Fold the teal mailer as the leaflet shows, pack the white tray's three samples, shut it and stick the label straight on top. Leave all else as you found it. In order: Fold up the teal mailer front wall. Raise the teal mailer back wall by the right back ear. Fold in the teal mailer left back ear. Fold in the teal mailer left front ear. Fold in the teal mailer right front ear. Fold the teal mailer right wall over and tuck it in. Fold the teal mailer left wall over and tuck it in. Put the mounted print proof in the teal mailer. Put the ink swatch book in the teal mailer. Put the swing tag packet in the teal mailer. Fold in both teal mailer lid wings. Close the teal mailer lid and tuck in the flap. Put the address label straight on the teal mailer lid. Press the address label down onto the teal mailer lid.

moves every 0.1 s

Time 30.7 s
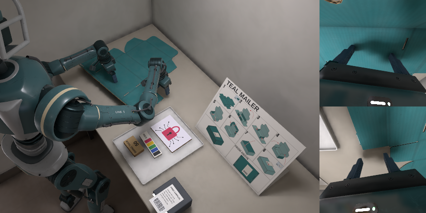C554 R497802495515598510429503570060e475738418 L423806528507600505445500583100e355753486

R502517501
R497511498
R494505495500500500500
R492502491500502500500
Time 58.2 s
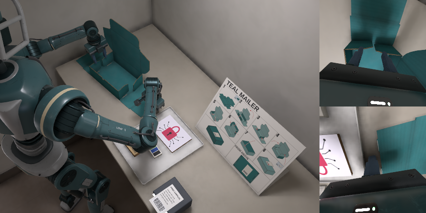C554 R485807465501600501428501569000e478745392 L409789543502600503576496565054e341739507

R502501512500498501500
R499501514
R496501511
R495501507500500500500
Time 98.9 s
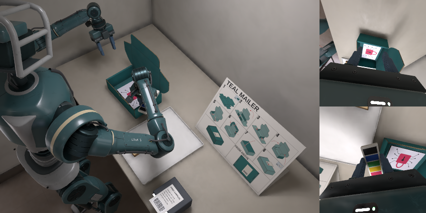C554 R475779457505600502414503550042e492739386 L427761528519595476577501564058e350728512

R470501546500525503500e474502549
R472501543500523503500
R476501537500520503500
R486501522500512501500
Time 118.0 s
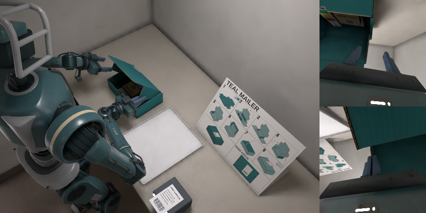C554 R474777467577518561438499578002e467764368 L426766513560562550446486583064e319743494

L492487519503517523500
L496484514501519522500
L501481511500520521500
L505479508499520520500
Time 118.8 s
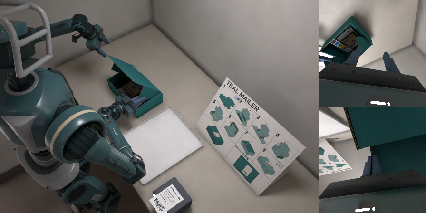C554 R474777467577518561438500578002e467764368 L428749522533592521514474595064e339725513

L514479500498522518500
L519482495498522517500e545475509
L524486488497523516500e543467508
L532492479496524514500e546464504
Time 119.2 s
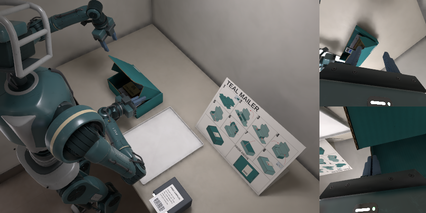C554 R474777467577518561438500578002e467764368 L435741519514599509550486586064e358714517

L538498470496524512500e549467498
L538502466497520508500e547477492
L532506465497516505500e539490489
L521511467499509502500
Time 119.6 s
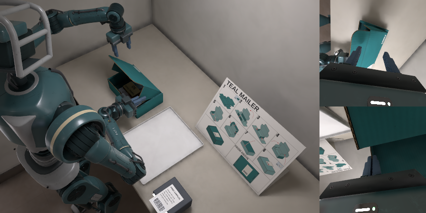C554 R474777467577518561438500578002e467764368 L451741506501600501574498567064e377704514

L511515469
L503517472502501497500
L498520476503500495500
L494525483505500493500
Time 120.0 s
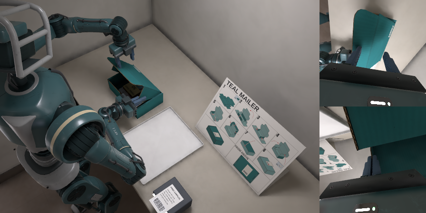C554 R474777467577518561438500578002e467764368 L453747495503600503576495564063e380708512

L494530489505500492500
L500534497505500492500
L507533504504499493500
L512526509503499495500
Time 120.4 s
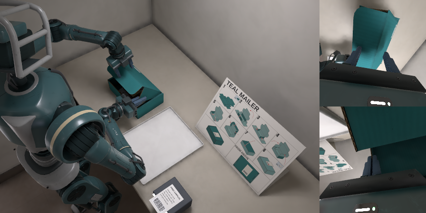C554 R475778467577517561438499579002e467764368 L452760493514598512575482563064e375715512

L514518510503500496500
L510510508
hold
L502502502500499499500
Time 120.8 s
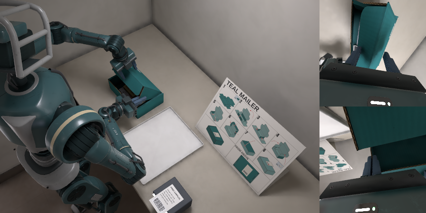C554 R475778467577518561438500579002e467764368 L456764495516598514575478563064e376717512

L501502502
L501501502500499499464
L501501502
hold
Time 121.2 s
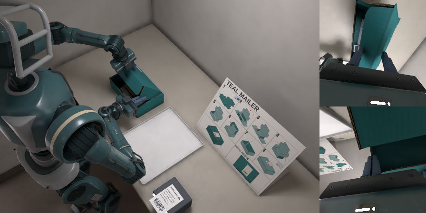C554 R475777467578519559439501579002e466764369 L456765495516598514575479563050e376717512

hold
hold
hold
hold
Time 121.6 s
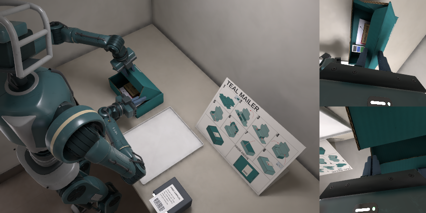C554 R475778467578518560439500579002e466764368 L456764496517597515574477563030e376717512

hold
R500500501500500500532
hold
hold
R501500500
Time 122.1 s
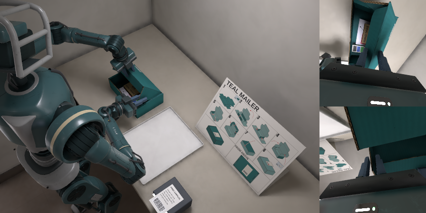C554 R474778467578518560439500579022e466764369 L456764496517597515574477563030e376717512

hold
hold
R493498494
R481493486
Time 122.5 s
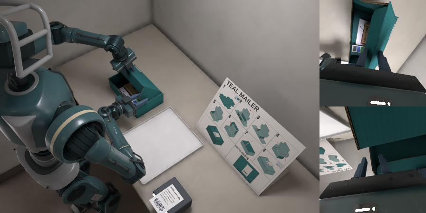C554 R474777466578518560439500579034e466764368 L456764496517597515574477563030e376717512

R482492477496500496500
R498493472489499490500
R513496470484497485500e520489477 L498503499501500498500
R520497473482496483500e525485478 L495507496504500495500
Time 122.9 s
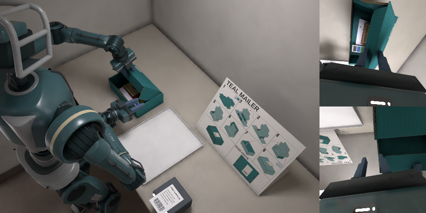C554 R472774455578517560438518576034e468763360 L456765496518597515574476563030e375717512

R521496478481496482500e524485481 L492513494507500490500
R520495484480496483500e521486485 L490517493510500486500
R519494489480496484500e519486490 L489521492511500484500
R518494493480496485500e518486494 L490522493512499483500
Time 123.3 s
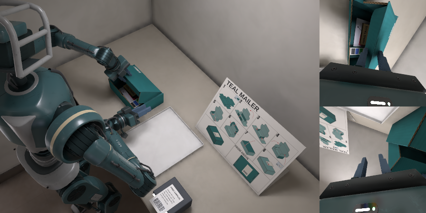C554 R480772448578514560442553562034e478757354 L453770493536589529568454557030e367722512

R517493496479496485500 L491522494511499483500
R516493498479496486500 L493520495510500485500
R515492499479496486500 L494517496508500488500
R515492500479496486500 L496514497506500490500
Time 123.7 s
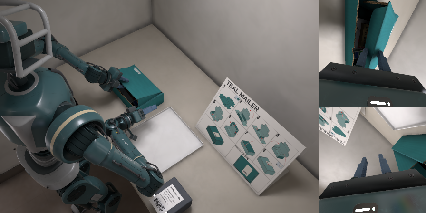C554 R486769447578516560454580538034e484751352 L450778491553573542555432548030e359731510

R512494500483497488500 L498510498504500493500
R506497500 L499505500
hold
hold
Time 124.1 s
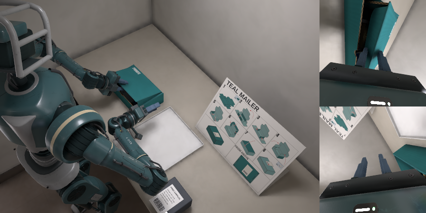C554 R489767447578517560462589524034e487749352 L449781490558568545551427545030e357733509

hold
R503500482498500499500 L496501499492500514518e512487506
R507500463496499497500 L492501496484500527500
R510501451495499497500e511472458 L493498496480500530500
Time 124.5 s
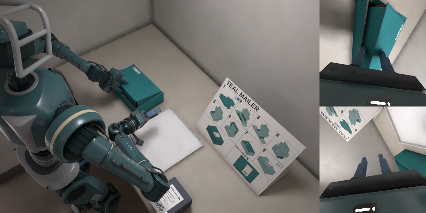C554 R491767437578517560464591521034e489745346 L447781489539586533566448555047e361729511

R511501448495498497500e510466457 L496499496479500528500
R510500447494498496500e508462456 L497503497481500524500
R511500446494499496500e505459459 L496508497483500520500
R511500446495499496500 L497511497487500515500
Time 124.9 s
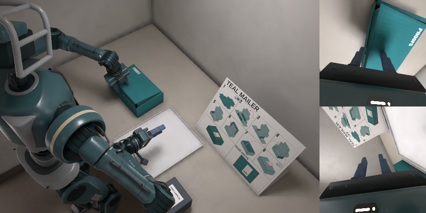C554 R495767415577518561468594512034e492730328 L446782488509599508576488563048e370724511

R511500446495499496500 L498513498491500512500
R510500446494498496500 L499513499494500507500
R511500445494499496500 L499512499497500504500
R511500445495499496500 L500508500
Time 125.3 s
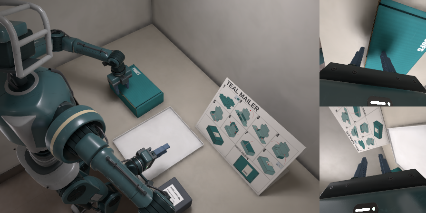C554 R499767392577519562473596504034e491710315 L445787487500600501577500564048e374726509

R511499446495499496500 L500505500
R511499446494498496500
R510499446494498496500 L500500500
R510499446495499496500 L500489500
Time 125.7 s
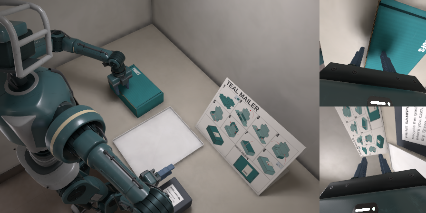C554 R504767370576520562479598495034e490693311 L445787487500600501577500564048e374726509

R510499447495499496500 L500476500
R510499450495498496500 L500468501
R509500454495498496500 L500468500
R505500471 L500479500
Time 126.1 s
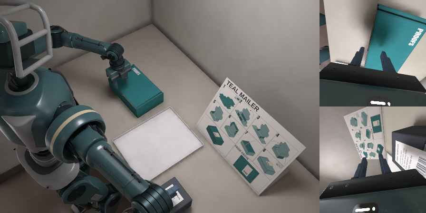C554 R507767350575521563484598487034e489685310 L445775487500600501577500564048e374721511

R502500489 L500492500
R501500499499501500500
hold
hold
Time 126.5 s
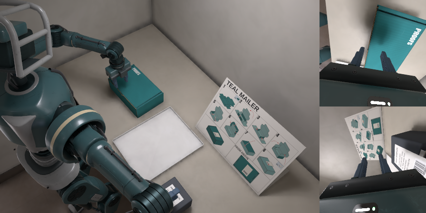C554 R508767349575521562484598486034e489684311 L445774487500600501577500564048e374721511

hold
hold
B497502498
B489508493
B478517485
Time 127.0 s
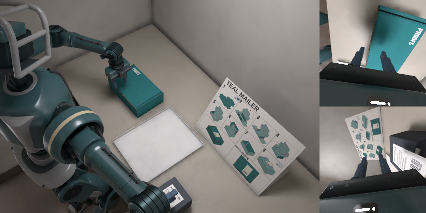C554 R504767347576521561483598487034e487684309 L444774486499600500578500563048e373721511

B469524478
B466527476
B469525478
B477518484
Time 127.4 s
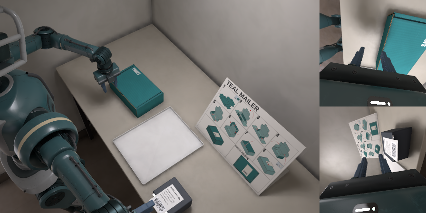C554 R483766336580521556483598488034e464684301 L432774479500600501582500558048e364721509

B489508492
hold
hold
hold
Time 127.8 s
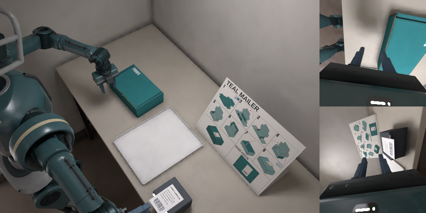C554 R482767335580521556483598488034e460684299 L431774479500600501582500557048e362721508

hold
hold
R500500500
hold
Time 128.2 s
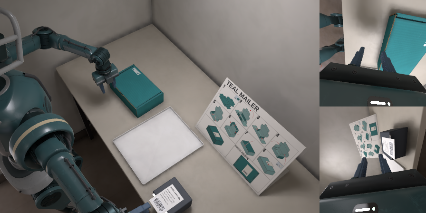C554 R482767335580521556483598488034e460684299 L431774479500600501582500557048e362721508

hold
R500514502
R501529505500499500500
R502537507
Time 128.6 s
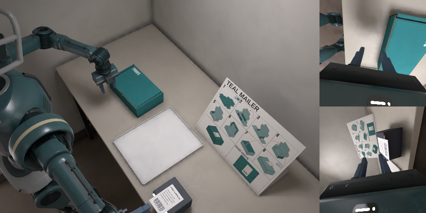C554 R482774336580521556483598488034e460690298 L431774479500600501582500557048e362721508

R502536506
R505529508500500501500
R509521509
R511511509
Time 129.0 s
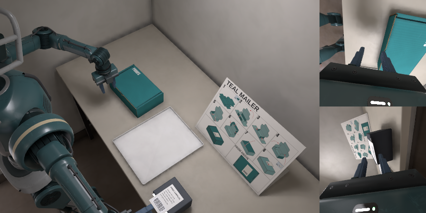C554 R484785340580521557483598488034e460702299 L431774479500600501582500557048e362721508

R511505508
R510501507
R510501507
R507500505
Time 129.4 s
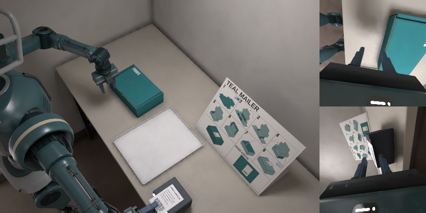C554 R489786343580521556483598488034e460703299 L431774479500600501582500557048e362721508

hold
hold
hold
R500500499500500500466 L504499502500500499460
L508499503501500498460
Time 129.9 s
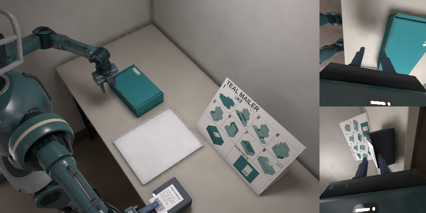C554 R489786343580521556482598488025e461703299 L432774479501600501582499557042e362721508

L511498504501499497460
R500499500 L512498505501499497463
R500495500 L513497506501499497500
R499488500 L513498505
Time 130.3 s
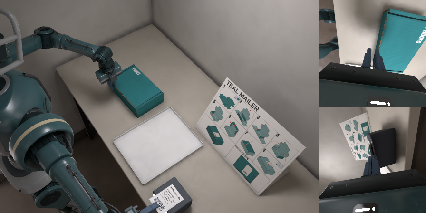C554 R489785343580521556482598488000e461702299 L437773481505600502581495558006e364720508

R500479500 L513498506501500497500
R499472500 L513498505501500497500
R499465502 L513497505501499497500
R498463508 L513498505501499497500
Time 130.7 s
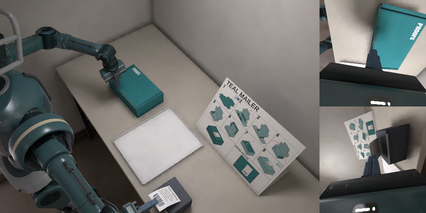C554 R488772343580522556482598488000e460691299 L443772483508600504581491558000e367719507

R495473526 L512498506501499497500
R491486543 L512498505501500497500
R491495544500499500500 L511498504501500497500
R493499536 L508499503
